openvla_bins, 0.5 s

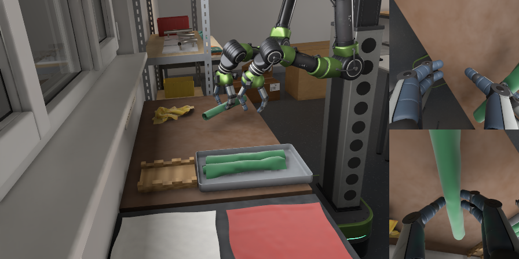R 131 -107 1477, 8 96 26, 69 13 -72, 25, tips 0 -24 146, 12 18 148, -12 19 148. L 232 -87 1361, 6 92 38, -90 -11 43, 40, tips 0 29 145, 12 -28 146, -12 -28 147. Base. Camera 1370, -7 -92 -39

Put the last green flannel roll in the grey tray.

128 128 128 128 128 128 21 128 128 128 128 128 128 128 128 128 128 128 128 128 128 128 82 128 128 128 128 128 128 128 128 128 128 141 128
